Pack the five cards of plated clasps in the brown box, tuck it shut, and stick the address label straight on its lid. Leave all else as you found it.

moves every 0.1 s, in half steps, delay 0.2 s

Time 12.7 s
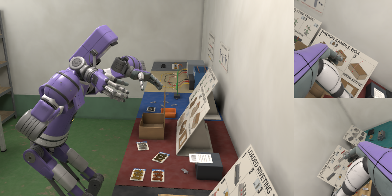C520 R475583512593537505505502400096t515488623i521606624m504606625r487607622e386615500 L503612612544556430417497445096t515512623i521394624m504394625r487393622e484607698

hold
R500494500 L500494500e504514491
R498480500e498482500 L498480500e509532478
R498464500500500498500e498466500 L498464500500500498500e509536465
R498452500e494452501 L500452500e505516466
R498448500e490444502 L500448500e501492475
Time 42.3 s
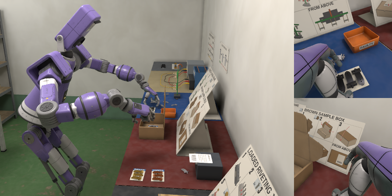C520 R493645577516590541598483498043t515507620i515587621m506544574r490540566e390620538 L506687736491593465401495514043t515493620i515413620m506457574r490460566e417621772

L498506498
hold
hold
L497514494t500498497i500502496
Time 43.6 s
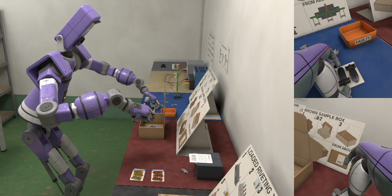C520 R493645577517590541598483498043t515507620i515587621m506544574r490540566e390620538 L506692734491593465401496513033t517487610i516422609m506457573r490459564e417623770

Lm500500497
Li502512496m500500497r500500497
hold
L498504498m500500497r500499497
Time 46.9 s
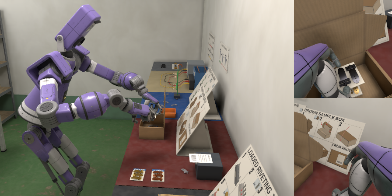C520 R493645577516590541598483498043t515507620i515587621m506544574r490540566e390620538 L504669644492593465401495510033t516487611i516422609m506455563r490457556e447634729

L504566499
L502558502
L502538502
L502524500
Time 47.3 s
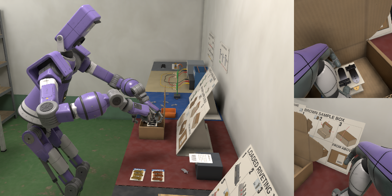C520 R493645577516590541598483498043t515507620i515587621m506544574r490540566e390620538 L505682644492593465401495510033t516487611i516422609m506455563r490457556e444639727

L500512500
hold
hold
L500500500
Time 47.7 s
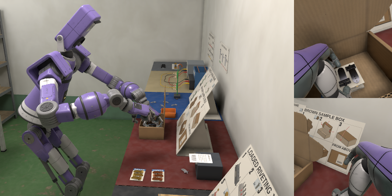C520 R493645577516590541598483498043t515507620i515587621m506544574r490540566e390620538 L506687644492593465401495510033t516487611i516422609m506455563r490457556e443641727

R499502496 Lt500489498i501508498
R497510480500502502500 Lt500496499i500503499
R493522456 L500498500t500501501i500500501
R489536427499504506500 L500494502t500502503i500499503
R485546403498508510500 L500490502t500502504i500498504e507490507
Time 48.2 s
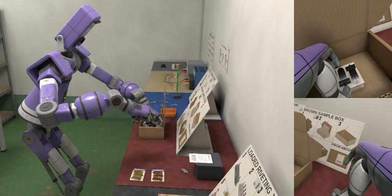C520 R493646574516590541599483498044t515507620i515587621m506544574r490540566e388619538 L506687644492593465401495510033t516487611i516422609m506455563r490457556e443641727

R483556389496510515500 L501490504t500504506i499494509m500501503r500501502
R483560387498510516500 L501486504t499505506i499493509m500501506r500501505
R484556381498510514500 L503476504t499504505r500501505
R482554383496510515500 L500464502m500500506r500501506
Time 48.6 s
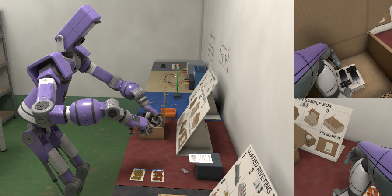C520 R489657553511592539599492492044t515507620i515587621m506544574r490540566e386619537 L505685644492593465401495510039t516490616i515417616m506455564r490458557e444639728

R483558389496508515500 L493440505m500500505r500501505
R485560403498508512500 L486422514m500501505r500501504
R490556431497506509500 L479422548497502496500r500501503
R494548460 L472436585497504492500e472468593
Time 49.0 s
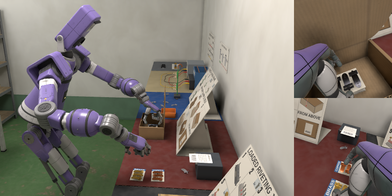C520 R484671526503593538599503485043t515507620i515587621m506544574r490540566e392622540 L504672646492593465401496510043t515493620i515414621m506456572r490459564e446635731

R500526486 L478452612497506490500
R501510496 L490460625496506488500
L504464623494506489500
R500500500 L518458623494506489500
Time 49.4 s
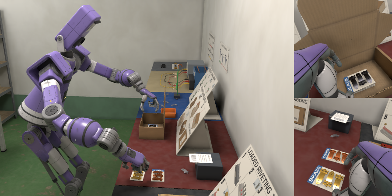C520 R484678521502593537599505484043t515507620i515587621m506544574r490540566e395624542 L501661668498593462401503513043t515493620i515414621m506457574r490460566e437628752

L524456620496506488500
L524456620496506488500e445440565
L515460613495506491500
L512464607497504492500
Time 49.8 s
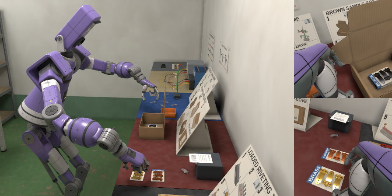C520 R484678521502593536599505484043t515507620i515587621m506544574r490540566e395624541 L505652690504591460402512517043t515493620i515414621m506457574r490460566e424617769

L506474580497502494500
L504482552
L502492526
hold
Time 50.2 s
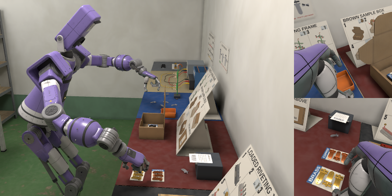C520 R484678521502593536599504484043t515507620i515587621m506544574r490540566e395624541 L507645711508590457403518519043t515493620i515414621m506457574r490460566e416610776

hold
hold
hold
R502516512
R504534526
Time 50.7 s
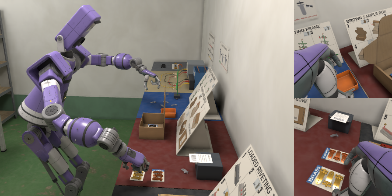C520 R484678521502593536599504484043t515507620i515587621m506544574r490540566e395624541 L507645712508590457403518519043t515493620i515414621m506457574r490460566e416609776

R505548532
R504550530
R503540522
R502526514e501504504
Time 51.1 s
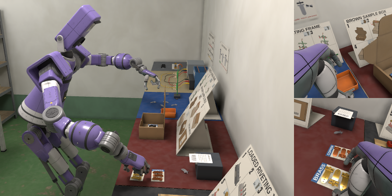C520 R485688528501593536599505484043t515507620i515587621m506544574r490540566e395629543 L507645712508590457403517519043t515493620i515414621m506457574r490460566e416609776

R499514506
Ri500501500
hold
R498510502i500501500
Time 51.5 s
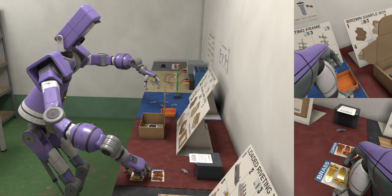C520 R485689528503593536599503483043t515507620i515587620m506544574r490540566e394629544 L507645712508590457403518519043t515493620i515414621m506457574r490460566e416609776

hold
R499510504t500502497i500498496
R497516507t500507489i501492487
R497522509t501512487i501488488
R499518506t501511490i501488492
R501508504t501509496i499502501
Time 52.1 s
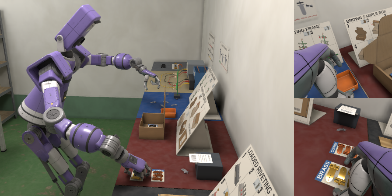C520 R485691529502593536599504484036t516511613i516581612m506544574r490540566e394630544 L507645712508590457403517519043t515493620i515414621m506457574r490460566e416609776

R500506502t498502502i500495500r500500499 L500500500
Rt498507501i501490498m500500497r500500497
Rt499511500i502486497
Rt500512499m500500497r500500497
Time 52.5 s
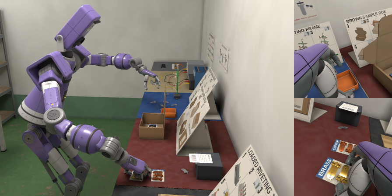C520 R485692529503593536599504484033t516514610i516580609m506544574r490540566e395630544 L507645712508590457403518519043t515493620i515414621m506457574r490460566e416609776

Rt500513498i502488496m500500497r500500497
Rm500500497
Rm500500497r500500497
Rt499513498m500500497r500500497
hold
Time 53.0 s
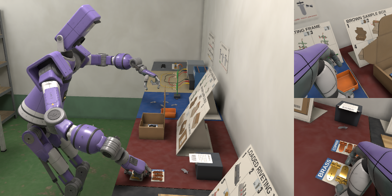C520 R485692529502593536599504484033t516513610i516578609m506544568r490540561e395630545 L507645712508590457403518519043t515493620i515414621m506457574r490460566e416609776

R498504502m500500497r500501497
R498500502
R498490500m500500497
R499476504m500501498r500501499
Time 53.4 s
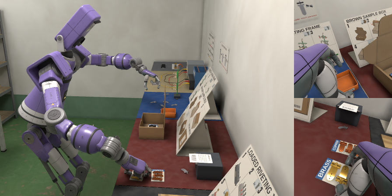C520 R485692530502593536599505484033t516513610i516579609m506544565r490541557e395630544 L507645712508590457403517519043t515493620i515414621m506457574r490460566e416609776

R503454520
R507438545
R512432581500498500500
R515438613
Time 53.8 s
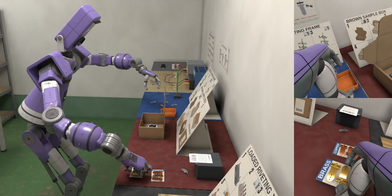C520 R486683535502593536599504484033t515513611i516578608m506545563r490542556e391626541 L507645712508590457403518519043t515493620i515414621m506457574r490460566e416609776

R514448633
R513456640502498500500
R512460644502496500500
R511466642
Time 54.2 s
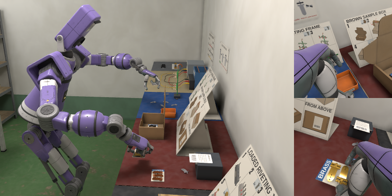C520 R488672558501593536599504485033t515513611i516578608m506545563r490542556e390624540 L507645712508590457403517519043t515493620i515414621m506457574r490460566e416609776

R509468642
R510470644502498500500
R511474642502496502500t502514497r500501500e565530545
R513480644
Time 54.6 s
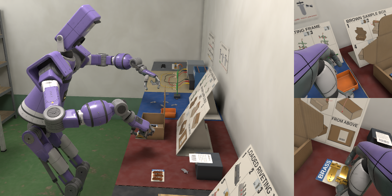C520 R491665588501593536599504486033t515513611i516578608m506545563r490542556e399630546 L507645712508590457403517519043t515493620i515414621m506457574r490460566e416609776

R522492644500496500500
R529506639
R538516632
R542522619
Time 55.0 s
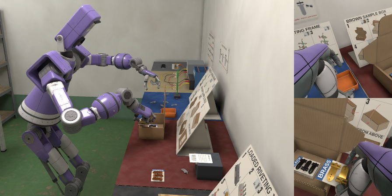C520 R495662619499593536599505489033t516513611i516578608m506545563r490543556e416638561 L507645712508590457403517519043t515493620i515414621m506457574r490460566e416609776

R535518596
R522510565500498498500e534502550
R511502531
R503500508
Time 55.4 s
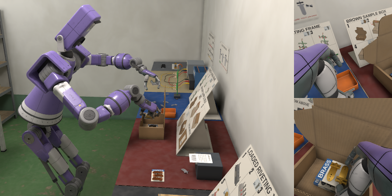C520 R503666643499593536599505490033t516513611i516578608m506545563r490543556e427641578 L507645712508590457403517519043t515493620i515414621m506457574r490460566e416609776

hold
hold
R504524499
R508550499
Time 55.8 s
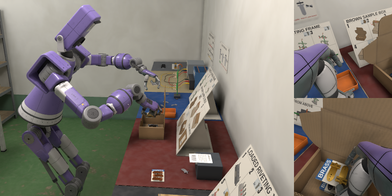C520 R504666645499593536599504490033t516513611i516578608m506545563r490543556e428641578 L507645712508590457403518519043t515493620i515414621m506457574r490460566e416609776

R510572499
R508578499
R504562499
R500538498
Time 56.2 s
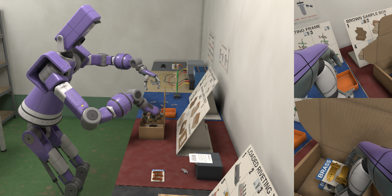C520 R506677645499593536599505490033t516513611i516578608m506545563r490543556e425645581 L507645712508590457403517519043t515493620i515414621m506457574r490460566e416609776

R500518498
R500504500500502500500
hold
hold
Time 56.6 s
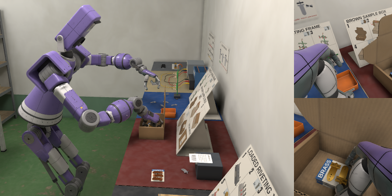C520 R506685645499593536599505490033t516513611i516578608m506545563r490543556e423647581 L507645712508590457403518519043t515493620i515414621m506457574r490460566e416609776

Rt500511498i501491498
R500498500t500504500i500497500
R500494498t500499501i500500501
R501490496t500498502i500501502
R501488496t500497504i500502504
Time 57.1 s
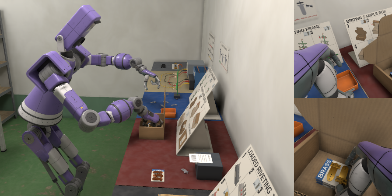C520 R506685645499593536599505489033t516513611i516578609m506545563r490543556e423647581 L507645712508590457403518519043t515493620i515414621m506457574r490460566e416609776

R499486496t500496506i499507509m500499503r500499502
R499476496t500495507i500506510m500500506r500498506
R497462496i500505507m500500506r500497507e508482487
R488436488i500502503m500500506r500498506
